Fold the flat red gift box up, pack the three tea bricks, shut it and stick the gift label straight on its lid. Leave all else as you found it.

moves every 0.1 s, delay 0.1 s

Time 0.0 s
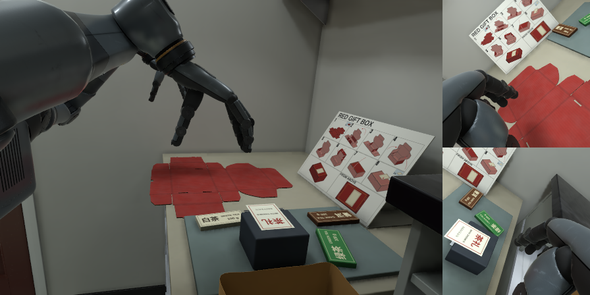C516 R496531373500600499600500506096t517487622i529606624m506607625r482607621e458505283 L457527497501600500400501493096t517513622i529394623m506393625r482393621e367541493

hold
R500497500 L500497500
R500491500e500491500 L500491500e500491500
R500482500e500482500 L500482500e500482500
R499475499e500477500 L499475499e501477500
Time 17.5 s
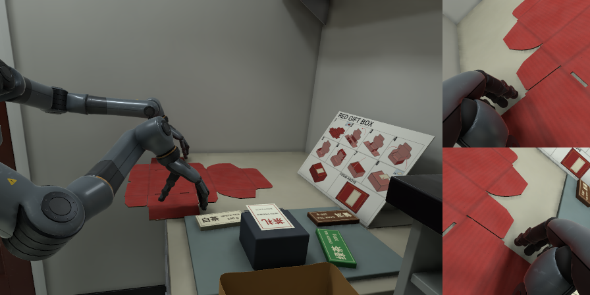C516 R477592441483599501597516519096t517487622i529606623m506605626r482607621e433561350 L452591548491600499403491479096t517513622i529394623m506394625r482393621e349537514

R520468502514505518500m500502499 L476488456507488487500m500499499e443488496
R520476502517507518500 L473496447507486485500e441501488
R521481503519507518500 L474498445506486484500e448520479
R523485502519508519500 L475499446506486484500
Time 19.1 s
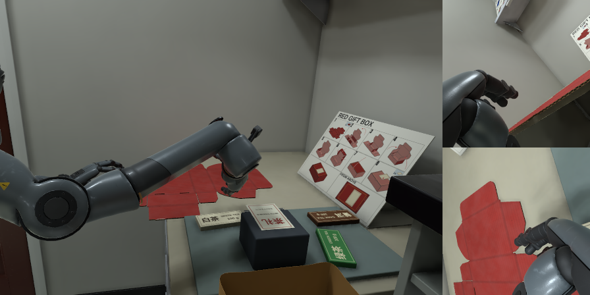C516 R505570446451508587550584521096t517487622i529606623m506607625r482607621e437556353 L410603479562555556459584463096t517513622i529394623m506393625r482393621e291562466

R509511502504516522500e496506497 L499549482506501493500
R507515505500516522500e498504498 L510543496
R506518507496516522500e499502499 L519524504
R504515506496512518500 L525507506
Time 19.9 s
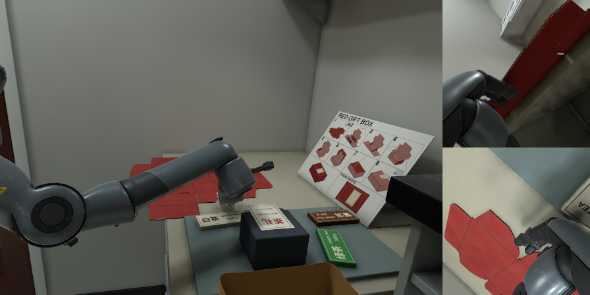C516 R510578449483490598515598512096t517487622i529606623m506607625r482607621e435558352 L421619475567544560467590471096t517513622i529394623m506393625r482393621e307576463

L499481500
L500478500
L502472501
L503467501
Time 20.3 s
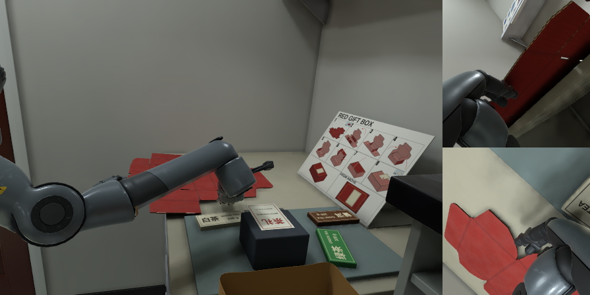C516 R510578449483490598515598512096t517487622i529606623m506607625r482607621e435558352 L421611475567544559467590470096t517513622i529394623m506393625r482393621e305574464

L503464500e490493498
L504464500e491494497
L505466501e494497498
L506469502
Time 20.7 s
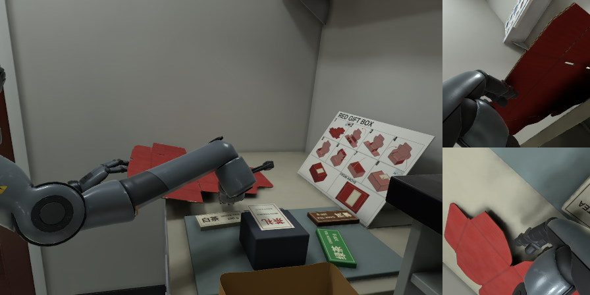C516 R510578449483490598515598512096t517487622i529606623m506607625r482607621e435558352 L423596475567544559467590470096t517513622i529394623m506393625r482393621e300571464

L507470502
L507469502
L506469501
R498502505e501497501 L505475501
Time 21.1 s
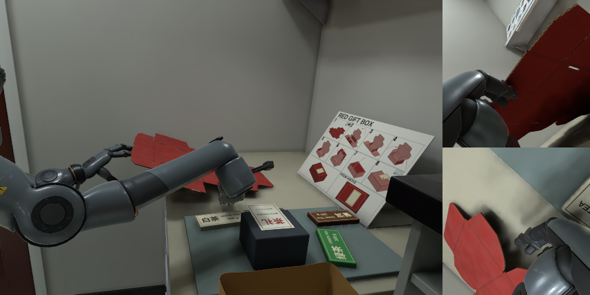C516 R510578449483490598515598512096t517487622i529606623m506607625r482607621e435558352 L425583476567544559467590471096t517513622i529394623m506393625r482393621e299571463

R495507518499501501500e504493504
R492510528e506490509 L501497500
R491509532499501501500e504489515
R491507532
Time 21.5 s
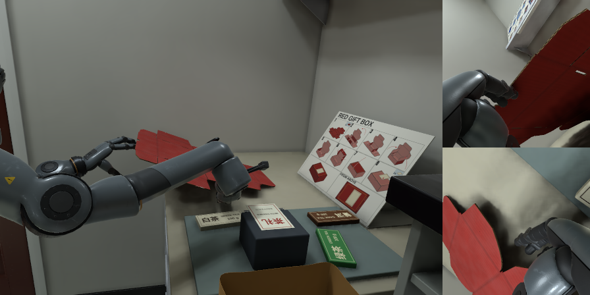C516 R508581457484491598514598512096t517487622i529606623m506607625r482607621e437555354 L426578476567544560467590471096t517513622i529394624m506393625r482393621e300571462

R492505530500502500500
R492503529500502499500
R492502528500502498500
R493501523501502498500 Li500499500
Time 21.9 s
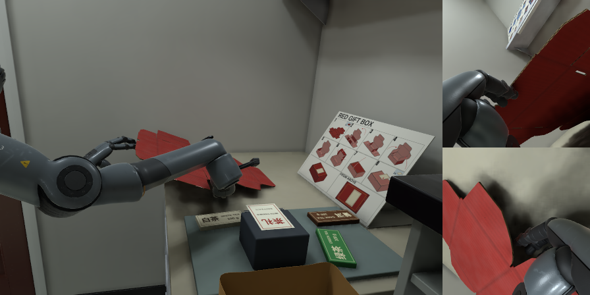C516 R506583470486491599515598512096t517487622i529606623m506607625r482607621e436552363 L426578476567544560467590471096t517513622i529394624m506393625r482393621e300571462

hold
R499500502500501499500
Li500498499
Li500497499
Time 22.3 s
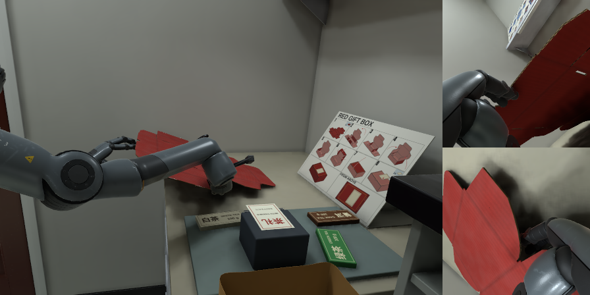C516 R504583475487490599517598512096t517487622i529606623m506607625r482607621e435551367 L426578476567544559467590471096t517513622i529396624m506393625r482393621e300571462

hold
Li500498499
Li500499500
L499501500t500498501i500501501m500502500r500502500
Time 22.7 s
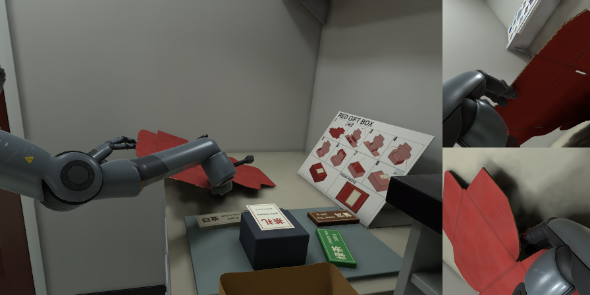C516 R504583475487490599517598512096t517487622i529606623m506607625r482607621e435551367 L426578476567544559467590471096t517513622i529395624m506393625r482393621e300571462

L497515499t500493502i499506501m500508500r501508500
L495532499t500488502i499512501m500512500r501512500
L493541499t500487501i499511500m500512500r501512500
L493542499i499507499m500512500r501512500
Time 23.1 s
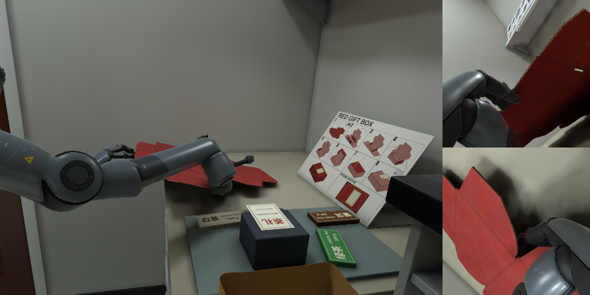C516 R504583474487490599517598512096t517487622i529606623m506607625r482607621e435551367 L425587476567544560467590471085t517505624i528405626m506403625r483403621e300571463

L494542499i499506499m500505500r500505500
L496541500i500504500m500505500r500505500
L497538500t500497498i500504500m500503500
L497533499t500501500i500502500m500503500
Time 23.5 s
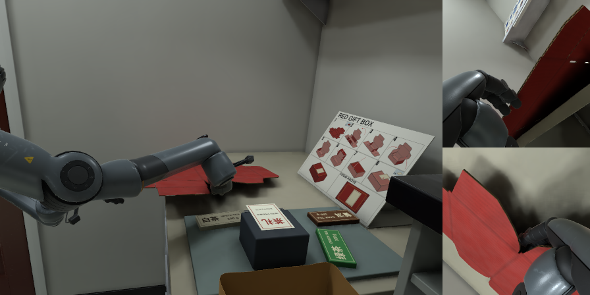C516 R504583474487490599517598512096t517487622i529606623m506607625r482607621e435551367 L423605476568544560468590471069t517497624i527413625m506411625r484411621e303572465

L498528499t500491501i499508500m500505500e508506496
L496523499t500499500i500500499m500501500e505505495
L480511496t500496500i500501500m500501500
L462496491t500501499i500496500m500498500
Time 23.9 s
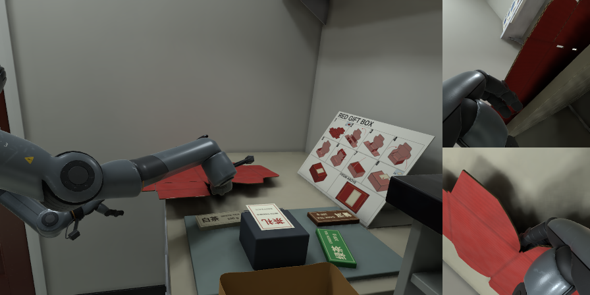C516 R505583474487490599517598512096t517487622i529606623m506607625r482607621e435551367 L421616475567544560467590471060t517492624i527417625m506415625r484413621e306575463

L468475493m500499500
L487459498
L505458503498502504500
L515465506495505509500e486485506
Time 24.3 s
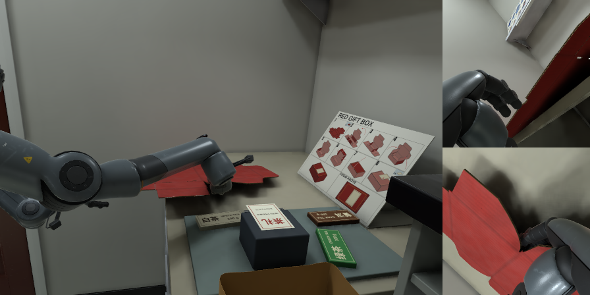C516 R504583474487490599517598512096t517487622i529606623m506607625r482607621e435551367 L411604474567545559466589470063t517493624i527414625m506414625r484413621e296567465

L522472509491509515500
L527478511489511518500
L528482510489511518500
L527483510490510516500e510511496
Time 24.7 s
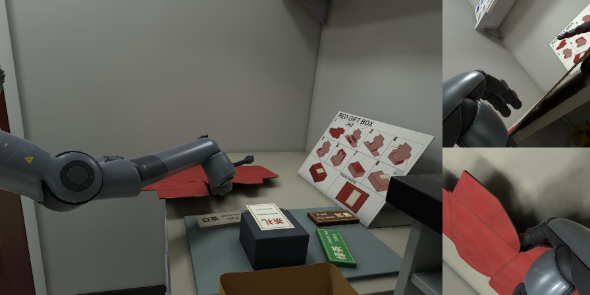C516 R504583474487490599517598512096t517487622i529606623m506607625r482607621e435551367 L420594477561567543443574466063t517493624i527414625m506414625r484413621e292562467

L526484510490510516500e518511513
L527485509490510516500e528504542
L527486510490511517500
L529486511490511519500
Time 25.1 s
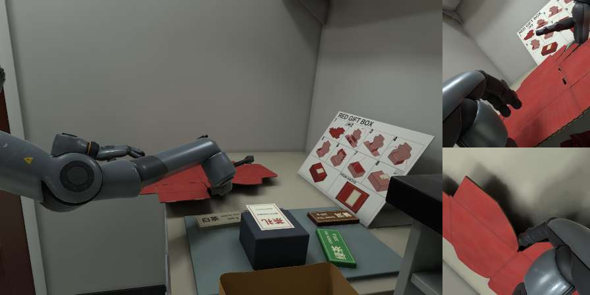C516 R504583474488490599517598512096t517487622i529606623m506607625r482607621e435551367 L432588480547585524422553467063t517493623i527414625m506414625r484413621e300566475

L530487511489511520500
L532498510491512521500e554478550
L534511511493512522500e557481538
L534519512494512523500e561482530
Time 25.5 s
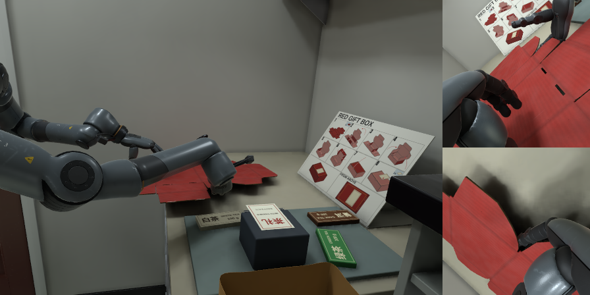C516 R504583474488490599517598512096t517487622i529606623m506607625r482607621e435551367 L444586483522597507405523478063t517493623i527414625m506414625r484413621e321557500

L533519513494512522500
L522518508496508514500
L508518502
L499519498
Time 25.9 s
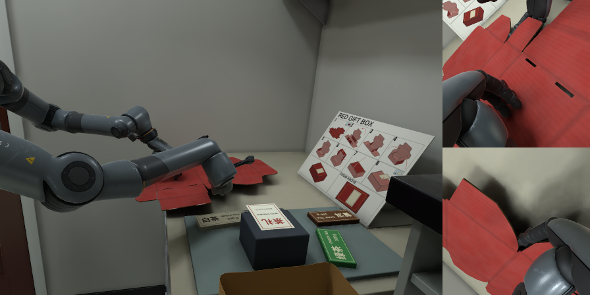C516 R505584475488490599517598512096t517487622i529606623m506606625r482607621e435551367 L455595487496600500400496491063t517493623i527414625m506414625r484413621e344551508

Rm500501500 L497519499
L497519499
Li500499500
Ri500498501m500498500r500497501 Lm500499501
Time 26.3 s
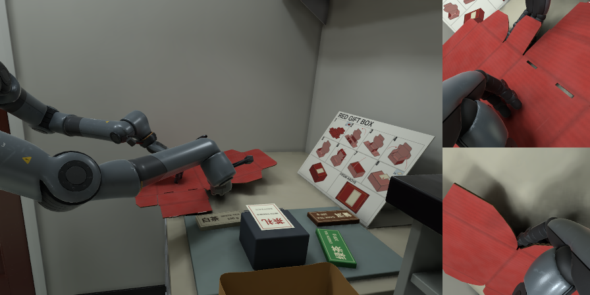C516 R504584474488490599518598512096t517487622i529608623m506609624r482610620e435551367 L456597487501600500400501491062t517493623i527415624m506414624r484413621e344553507

Rr500496501 Lm500498501
R501499502500500500500i500497501m500497500r500495501 Li500498501
R502494504503498492500m500497501
R502487506507495482500m500497501r501495502 Li500497501m500497501
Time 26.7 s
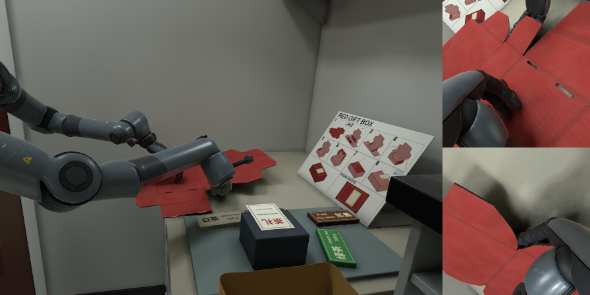C516 R504583474486490598522597513096t517487622i529607623m506608624r482609620e435551367 L456597487502600500400502491062t517493623i527415625m506414624r484413621e343554507

R503483508510494477500i500497501m500497501r500495502 Lm500497501
R503483508510494476500m500497501
R497487505509491478500i500496501 L497517499499500506500
R491490500506486481500
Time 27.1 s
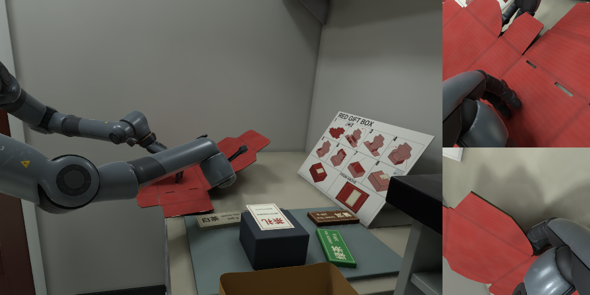C516 R504576477473485595548583527096t517487622i529606623m506607625r482607621e434552367 L456597487502600500400502491064t517493623i527413625m506413624r484413621e343554507

R486493496504483482500i500498501m500498500 Lm500499501
R483494494504482482500
R482497493503483482500m500499500
R481501493502484482500i500501500r500495501 Li500499500
